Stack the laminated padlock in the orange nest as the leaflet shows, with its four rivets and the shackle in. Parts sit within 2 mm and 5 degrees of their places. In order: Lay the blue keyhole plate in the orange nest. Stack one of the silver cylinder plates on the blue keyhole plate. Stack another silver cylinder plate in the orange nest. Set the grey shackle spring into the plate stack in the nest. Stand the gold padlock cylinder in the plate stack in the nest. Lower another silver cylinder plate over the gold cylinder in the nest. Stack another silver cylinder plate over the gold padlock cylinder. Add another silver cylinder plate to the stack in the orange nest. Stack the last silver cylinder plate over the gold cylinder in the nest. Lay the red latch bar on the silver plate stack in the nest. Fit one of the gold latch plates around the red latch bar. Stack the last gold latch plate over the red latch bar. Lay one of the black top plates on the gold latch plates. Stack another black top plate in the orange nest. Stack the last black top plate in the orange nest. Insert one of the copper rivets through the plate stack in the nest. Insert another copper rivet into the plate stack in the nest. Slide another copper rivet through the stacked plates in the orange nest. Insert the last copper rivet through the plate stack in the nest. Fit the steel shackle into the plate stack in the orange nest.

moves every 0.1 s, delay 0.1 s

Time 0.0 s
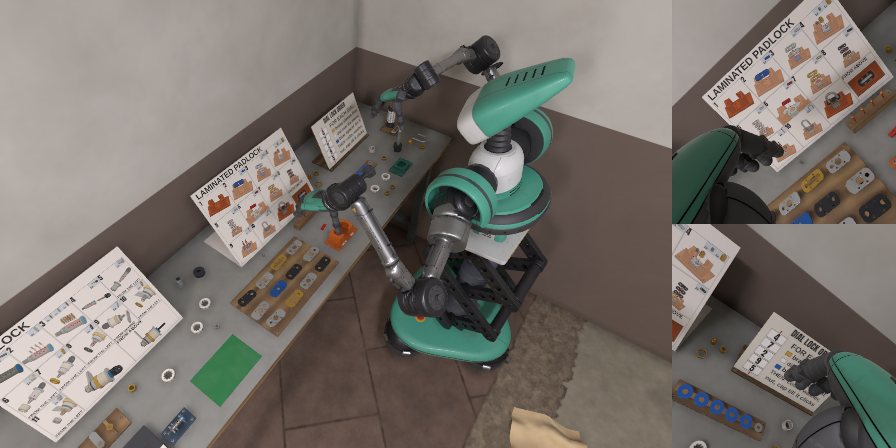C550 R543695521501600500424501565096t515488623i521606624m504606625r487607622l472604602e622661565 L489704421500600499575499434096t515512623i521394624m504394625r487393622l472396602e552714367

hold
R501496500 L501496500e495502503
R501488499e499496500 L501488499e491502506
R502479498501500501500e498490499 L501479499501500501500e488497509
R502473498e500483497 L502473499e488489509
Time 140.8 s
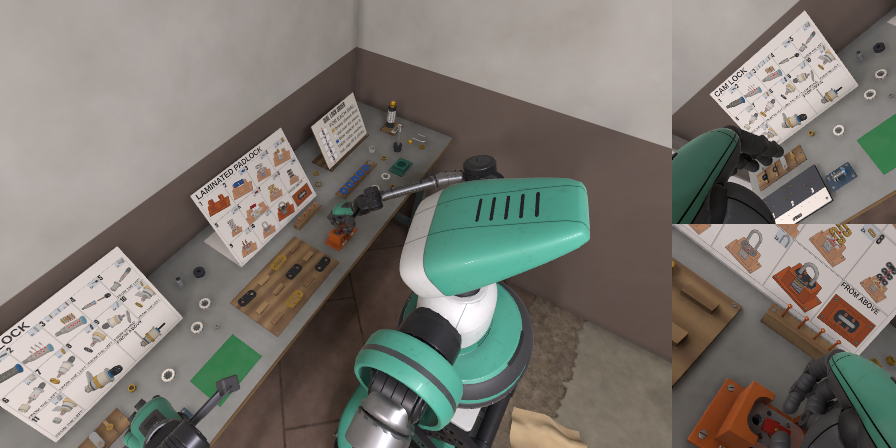C550 R503768466497600493418502558008t518531606i518564608m506543574r490539564l478539559e608700463 L430686287501600500581499442096t515512623i521394624m504394625r487393622l472396602e487706247

R500483500
R500490500
hold
hold
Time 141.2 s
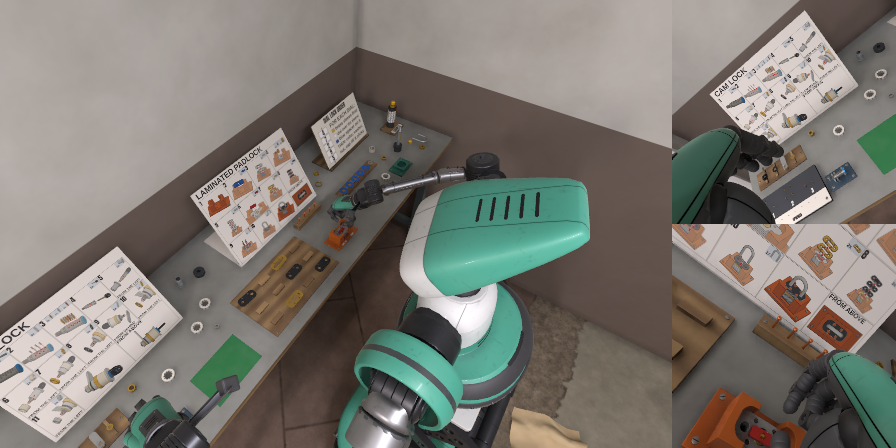C550 R503763466497600493418502558008t518531606i518564608m507543574r490540566l478539559e609699463 L430686287501600500581499442096t515512623i521394624m504394625r487393622l472396602e487706247

hold
R501497500
R501494500
R500494500
hold
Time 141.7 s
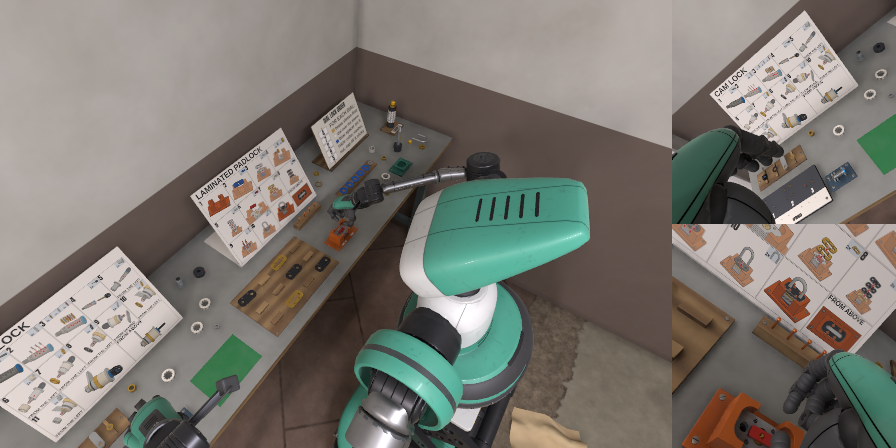C550 R503761466497600493418502558008t518531606i518564608m507543574r490540566l478539559e609699463 L430686287501600500581499442096t515512623i521394624m504394625r487393622l472396602e487706247

hold
hold
Rt500499501i500501502m500500501
Rt500492509i499509510m499501509
Rt501479517i499523517m498514535
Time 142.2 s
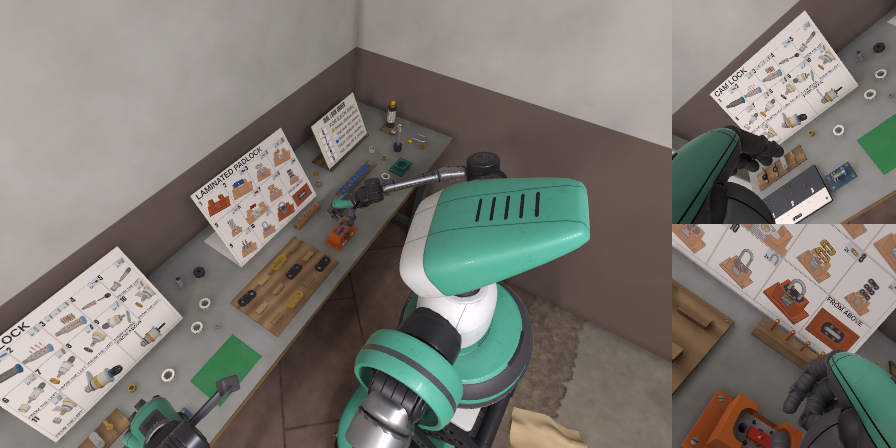C550 R503761466497600493418502558011t518529609i517566612m506543577r490540566l478539559e609699463 L430686287501600500581499442096t515512623i521394624m504394625r487393622l472396602e487706247

Rt500466516i502535514m499544548
Rt500468508i506530505m500558539
Rt498478500i504516499m500550516
Rt497490498i505506498m502524501
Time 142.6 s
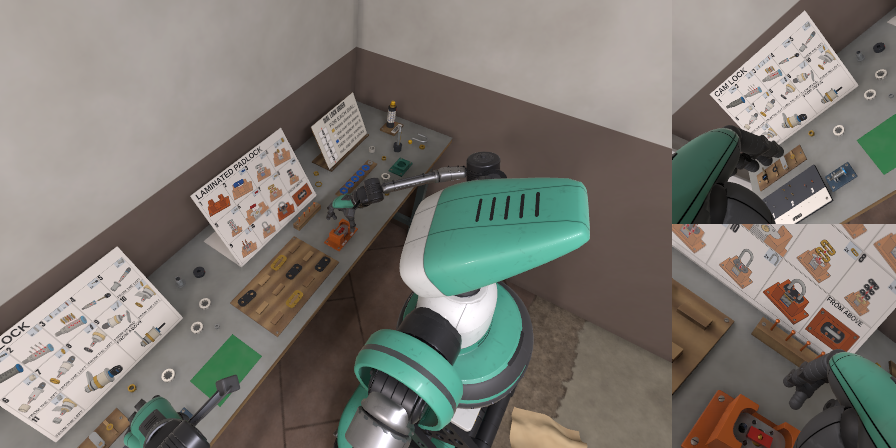C550 R503761466497600493418502558092t518493624i521601626m505597626r490540566l478539559e609699463 L430686287501600500581499442096t515512623i521394624m504394625r487393622l472396602e487706247

Rt498495499m501509499
hold
hold
R493500496t500507501i500499500m500496500
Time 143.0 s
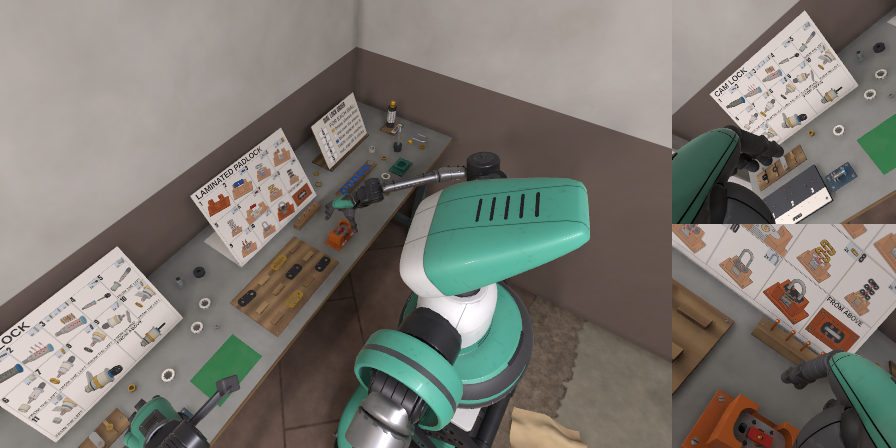C550 R503761466497600493418502558096t515488623i524602626m506606625r490540566l478539559e609699463 L430686287501600500581499442096t515512623i521394624m504394625r487393622l472396602e487706247

R486501492501500501500t500511501i500493500m500490500
R477502487501499501500t499513501i500491500m500488500e477508502
R471502482501499500500t499513500m500488500
R463502478502499500500t500512500i500493499m500488500
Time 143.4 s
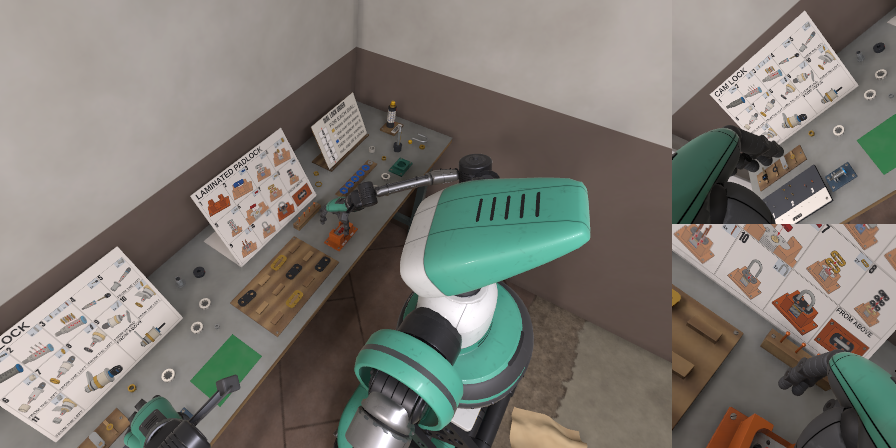C550 R494762461497600494418501557076t515502624i523592626m506594625r490540566l478539559e600702464 L430686287501600499581499442096t515512623i521394624m504394625r487393622l472396602e487706247

R458503474503498500500t500513500i500491499m500488500
R456503473t500513500i500490500m500488500
R456503473502499500500i500489500m500489500
R456503473503499501500t500503500i500495500m500495500e453510488
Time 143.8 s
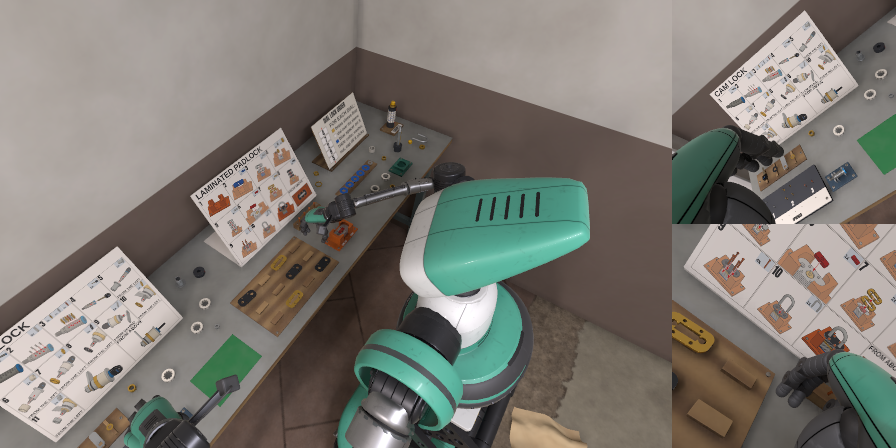C550 R476763451498600497417500555048t515517624i523581626m506579625r490540566l478539559e581709461 L430686288501600499581499442096t515512623i521394624m504394625r487393622l472396602e487706247

R455503473503498501500t500502500i500495500m500496500e453507485
R456502474502498501500t500499500i500499500m500499500e455506482
R459503475502499501500t500505499i500497499m500496499r500500499l501500499e459505479
R466506478502499501500t501500500i500499500m500499500r500500501l501500500e466505480
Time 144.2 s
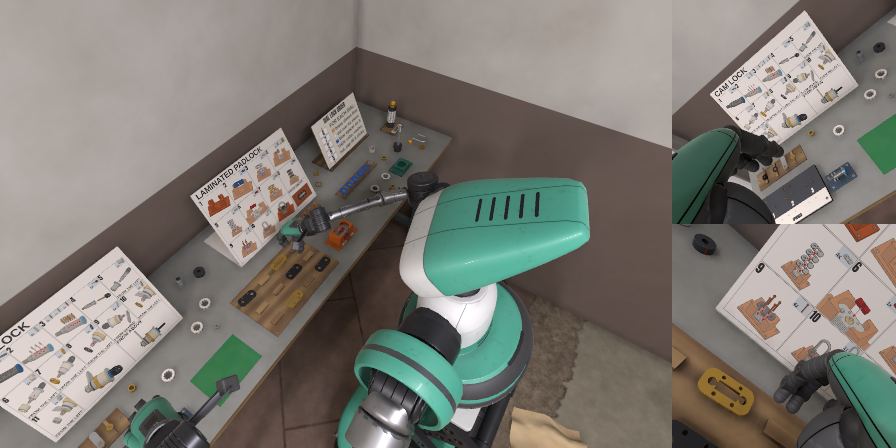C550 R457765440497600500415497553043t515518624i523577625m506575625r490540566l478539559e561712454 L430686287501600499581499442096t515512623i521394624m504394625r487393622l472396602e487706247

R474509483502499501500t500505500i500497500m500497500r500500499
R484512490t500499500i500499500m500501500r500500501l500500501
R492512496
R498508499t500498500
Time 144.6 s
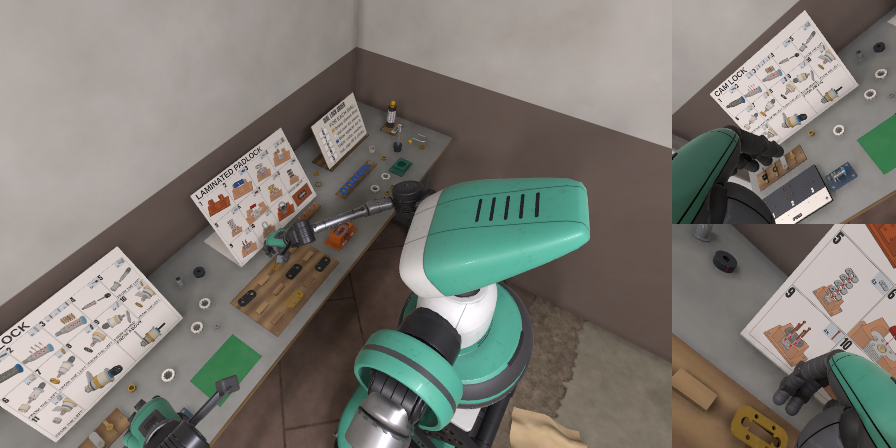C550 R449769435497600502415496552039t515520624i523574625m506574625r490540566l479539560e553714448 L430686287501600500581499442096t515512623i521394624m504394625r487393622l472396602e487706247

hold
hold
hold
R500503500
R499507501
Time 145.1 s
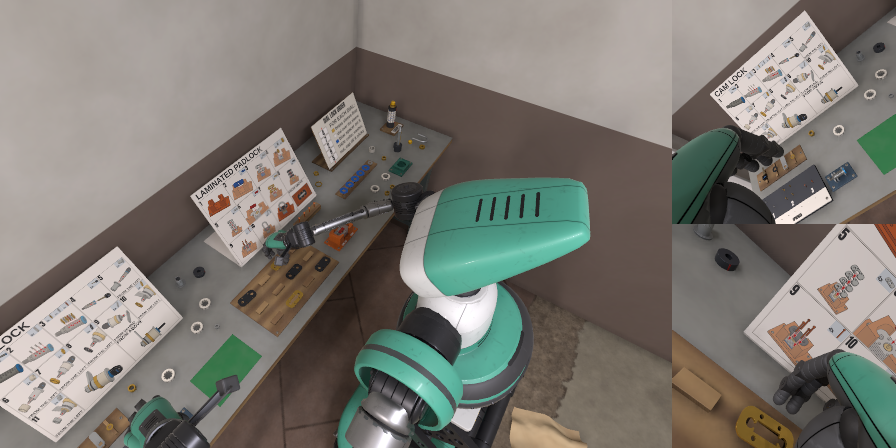C550 R449770435496600502415496552041t515519624i523575625m506575625r490540566l479539560e553715448 L430686287501600500581499442096t515512623i521394624m504394625r487393622l472396602e487706247

R499510500
R499510500
R500509500
R500507501
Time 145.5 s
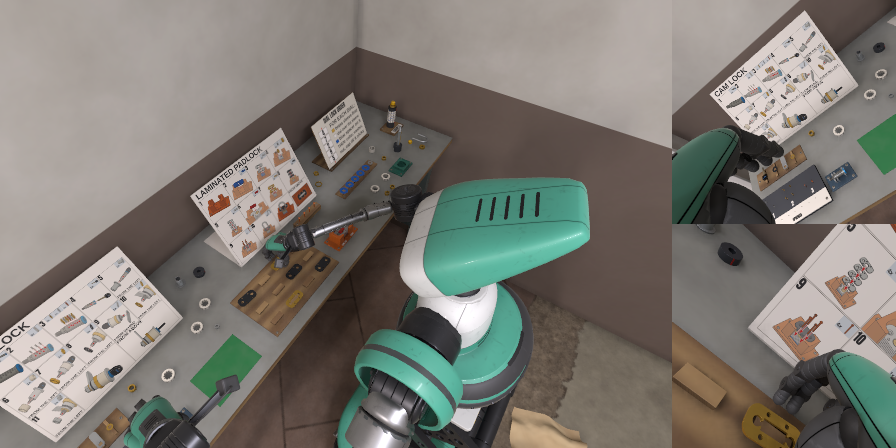C550 R449774435496600502415496552041t515519624i523575625m506575625r490540566l479539560e553716447 L430686287501600500581499442096t515512623i521394624m504394625r487393622l472396602e487706247

hold
hold
hold
Rt500505500i500496500m500496500
hold
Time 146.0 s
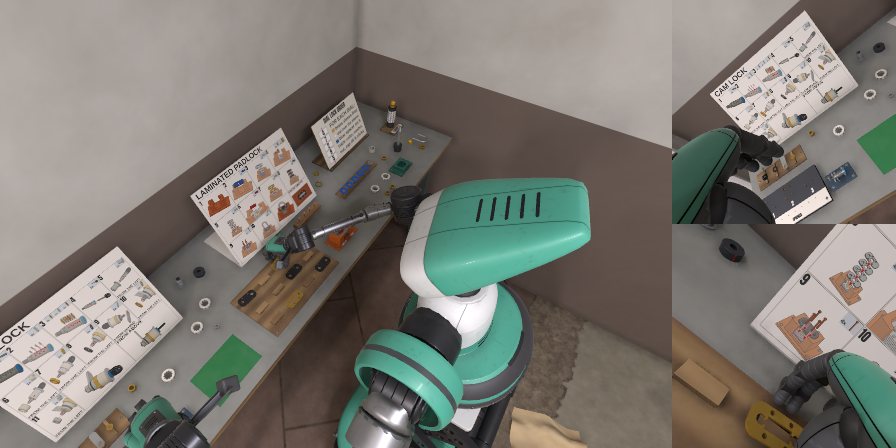C550 R449775435496600502415496552041t515519624i523575625m506575625r490540566l479539560e553717447 L430686287501600500581499442096t515512623i521394624m504394625r487393622l472396602e487706247

Rm500496500
Rt500504500i500496500m500496500
Rt500504500m500496500
Rt500504500i500496500m500496500
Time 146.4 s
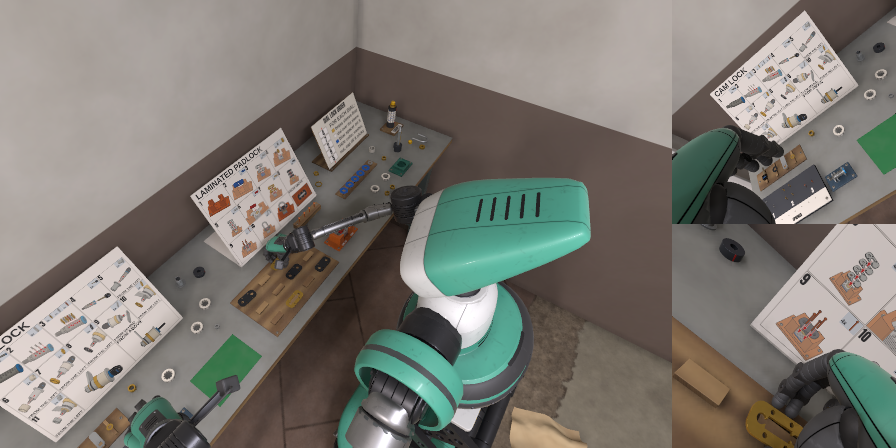C550 R449775435496600502415496552032t515523624i523569625m506569625r490540566l479539560e553717447 L430686287501600500581499442096t515512623i521394624m504394625r487393622l472396602e487706247

Rt500499500i500496500m500501500
Rt500504499i500499500m500499500r500500499
Rt501509498i500498499m500497499r500500497l500500498
Rt501515497i499496499m500494498l501500497
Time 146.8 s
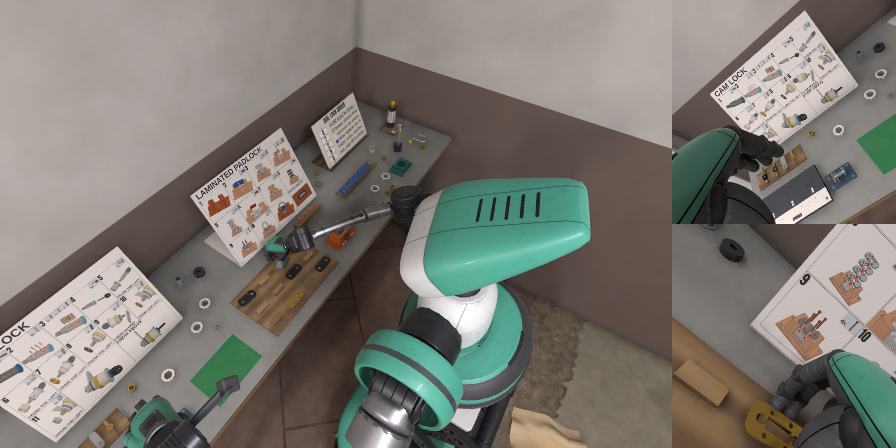C550 R449775435496600502415496552030t515523624i523568625m506568625r490540566l479539560e553717447 L430686287501600500581499442096t515512623i521394624m504394625r487393622l472396602e487706247

R501497500i499495499r500500497
R501490500i499494499m500493498r500500497l501501497
R503480502i500493498r500500497
R507472505r500500497l500500498e506487511
